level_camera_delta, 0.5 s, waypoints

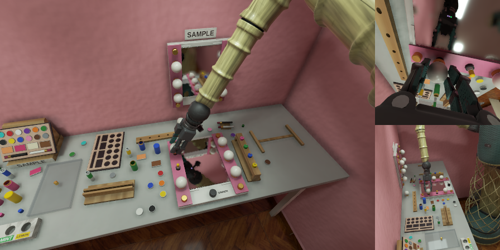R -56 651 497, -44 90 -6, 12 -1 -99, 44. Camera 1541, 0 72 70, 100 0 0

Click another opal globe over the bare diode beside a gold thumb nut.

R500517498500519500491
